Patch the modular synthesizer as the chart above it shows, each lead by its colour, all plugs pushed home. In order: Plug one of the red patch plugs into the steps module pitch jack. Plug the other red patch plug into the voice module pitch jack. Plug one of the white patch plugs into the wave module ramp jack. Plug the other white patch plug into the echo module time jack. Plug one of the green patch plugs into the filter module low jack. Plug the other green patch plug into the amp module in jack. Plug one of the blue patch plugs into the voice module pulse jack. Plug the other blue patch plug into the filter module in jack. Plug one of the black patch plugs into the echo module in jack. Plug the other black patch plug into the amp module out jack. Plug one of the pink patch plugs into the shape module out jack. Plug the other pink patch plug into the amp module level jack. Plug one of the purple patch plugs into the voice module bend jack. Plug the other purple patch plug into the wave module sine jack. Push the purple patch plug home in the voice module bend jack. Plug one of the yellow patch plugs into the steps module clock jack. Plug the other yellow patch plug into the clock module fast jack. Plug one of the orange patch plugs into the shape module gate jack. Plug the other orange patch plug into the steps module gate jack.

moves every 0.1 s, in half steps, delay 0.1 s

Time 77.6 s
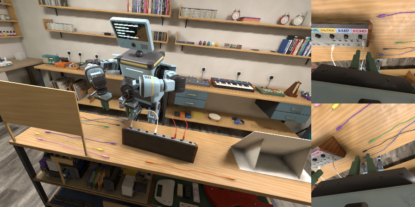C528 R424631462508599515411500546019e389576522 L467631446507599515412499547019e541574459

B507477462
B505484473
B503492485
hold
hold
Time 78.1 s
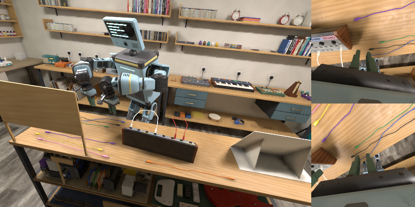C528 R402631470510599514417500556019e372576536 L443631450509599514417499556019e514574454

hold
hold
hold
hold
hold
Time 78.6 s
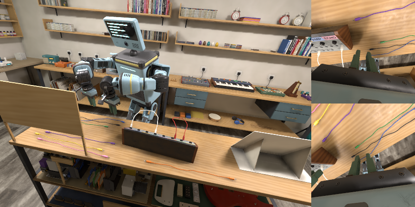C528 R402631470509599514417500555019e372576536 L444631450508599515417499556019e514574454

hold
R498500500497506506500 L500500498494488497500
R496500498495514511500 L500500498487476494500
R496500498492520517500 L500500496479466491500
R492502499491524521515 L500502496475460491515
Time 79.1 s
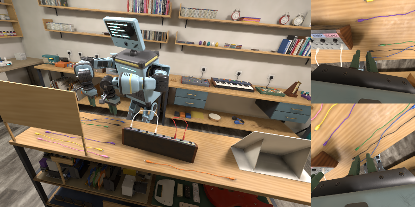C528 R402631470504599511421497561019e372575536 L444631449510599509411504546019e514573454

R478506501489526523500 L498506500475458491500
R461512505489526523500 L496510503475458491500
R434522514489526521500 L486520512475458489500e463488504
R409530521491524521500e454492529 L479530522477458489500e449492506
R390534525492522519500e449496534 L472534527479462491500
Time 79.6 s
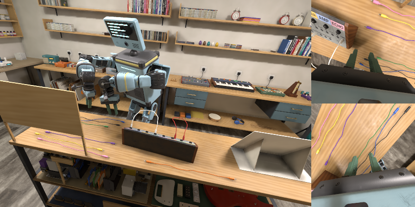C528 R391635472485599503440488579034e367572539 L442635451519598491402519505034e508570455

R386536526492522517500e447504538 L470536529479466491500
R384540526492520517500e449510540 L472538529481466492500
R382542528494520517500e455512537 L474540529481466494500
R382536526494520517500 L472536531481468494500
R384538526492518517500 L472538531481468492500
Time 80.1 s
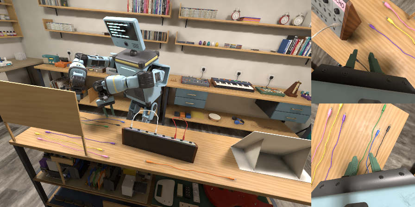C528 R359645479469595501459486590034e354573549 L434644459531593480408524469034e492572458

R384538528492518517500 L472538531481468492500
R384538528492520517500e472516529 L472538531481466494500
R384538528492520517500e477516525 L472538533481466494500
R384536528492520517500e479522522 L474536533481468494500
R383538530492520519500e482530518 L474538533481468492500
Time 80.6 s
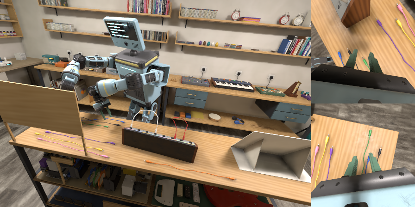C528 R328656487454589501478487597034e345578558 L427655468544586476424522438034e474579464

R388538526492522519500e488532513 L474538531481466492500
R405540522491522521500e498534500 L476540527477462491500
R427542519491524523500 L485542520475458491500
R461540509489526523500 L495542511475458491500
R488538502489524521500 L501540504477460491500
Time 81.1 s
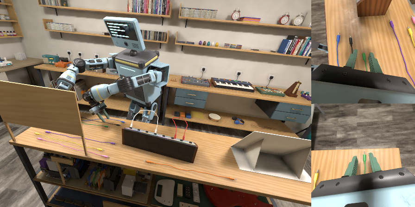C528 R302667494438578506501493600034e343587560 L421666475560577477453511412034e458590475

R500530500492520519500e518542482 L504532500481466494500
R500522502494516513500e514536488 L504522500484476496500
R500512502497508508500 L502512502492488497500
L500504502498496500500
R500500498
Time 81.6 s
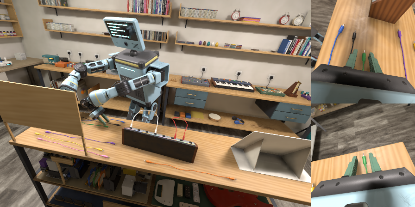C528 R301673494430570511516500599034e347596556 L422672475569570482475500403034e453599482

hold
hold
hold
R502514500500500500484 L497512492500500500485
R502528500500502498500 L494524485
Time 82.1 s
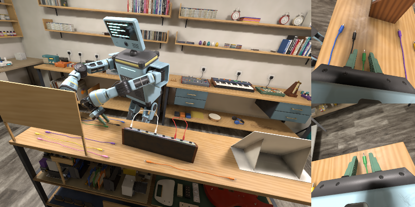C528 R302673494430570511515500599034e347596555 L422672475568571482475500403034e453599482

R502536500 L493532491
R500528500 L497528496500500500500
R502518500 L500516500
L500504500
hold
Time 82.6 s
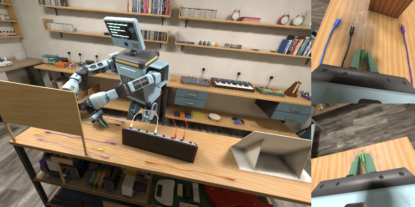C528 R302679494430571512516500599018e350601554 L421678473568571482475500403019e451604485

R500504500500498500482 L500502500500500500481
hold
R500504498498500500500
hold
hold
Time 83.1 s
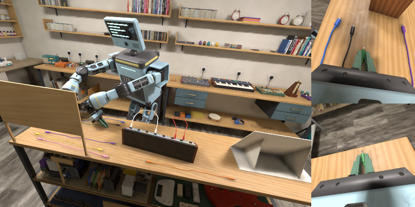C528 R302679495430571512516500599011e349601554 L421679474569571482475500403011e451604485

R500504498
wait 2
R500470498501496494500 L499468496506510501500e506468485
R502434496501492488500 L499432496512520501500e514438469
R502396498502490486500 L498400498516528504500e523416461
R506386503504488482500 L500390500520534502500e527412465
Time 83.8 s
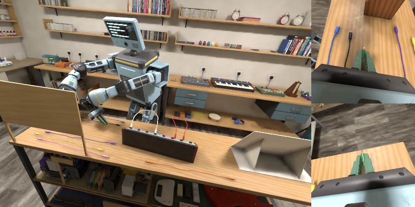C528 R302670494434574509512499599011e346595557 L421669473566573480465505406011e453597481

R504376500506486483500 L498380498522538503500e525394475
R506376499506486483500 L498380498522538503500e526386487
R522390499504486480500 L499392494524540503500e533396492
R540406499504484480500 L499408492526544505500e538422489
R566436500506484481500 L501438488526544505500e540452483
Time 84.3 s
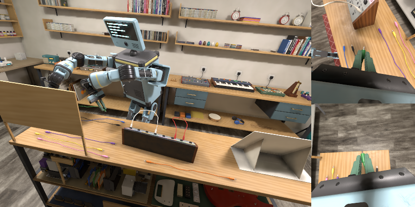C528 R307636494448585504497493600011e340573567 L420636472552581473430522432011e463565474

R589466499507484479500 L504464482526544505500e541476477
R603484497505484478500 L505484478526546505500e541488475
R611496498505484478500 L505494478526546505500e541494475
R615500498507486479500 L506498481526544505500
R617502498507486479500 L506498481526546505500
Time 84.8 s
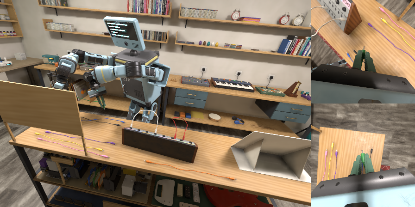C528 R335631493465594502480491598011e340569568 L421630467536590475408530474011e474562468

R615502498507484479500e512496483 L507500479526546505500
R615502500505484476500e515494478 L506500481526546505500
R615500500505484478500 L506498483526546505500
R617500500505484478500 L506498483526546505500
R615500500507484479500 L506498481526544505500
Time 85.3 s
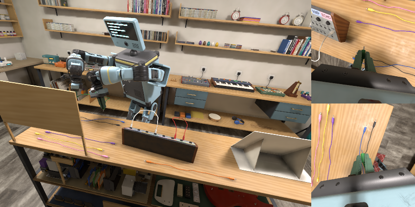C528 R364631493482598502465491593011e343568563 L423630462524596483405527518011e483564462

R607500499507486479500 L506498483524542505500e530508488
R585500498504488482500 L505498489520536504500
R558500501504490486500 L505500493516530504500
R530500502504490486500 L500500498516530502500
R510500501504488484500 L498500502518532502500
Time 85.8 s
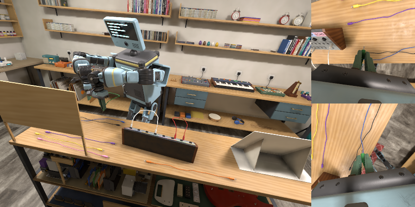C528 R387631493498600506453494588011e348570556 L424630459516599495417516553011e491567459

R502500500504486482500 L498500504522536505500
R502500500504486480500 L500502504524540505500
R504500500504488482500e495508505 L501500504520536504500e502510496
R502500500501492488500 L500500504516528504500
R502498500501496494500
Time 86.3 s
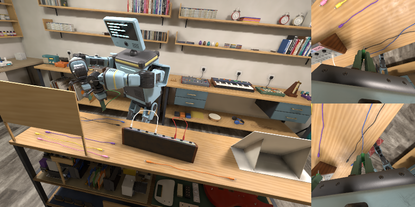C528 R388631493513599510443499582011e347574557 L424630460513599509439501579011e493571457

L500500502502504500500
R500500500
hold
hold
B500500501
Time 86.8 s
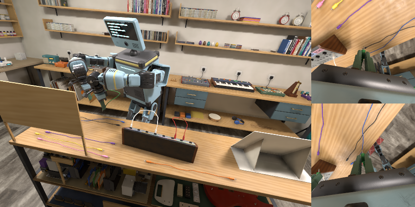C528 R388631493514598510442500581011e346574557 L424630460513599511442499582011e493572457

B500500507
B500500518
B500500531
B500500542
B500500552
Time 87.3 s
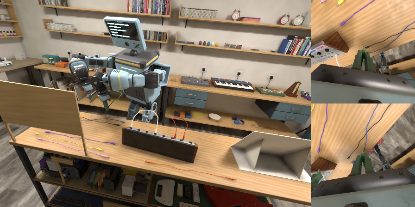C528 R394631488514598511437500577011e348574551 L432630457513599511437499577011e499572459

B500500561
B500500568
B500500573
B500500575
B500500576
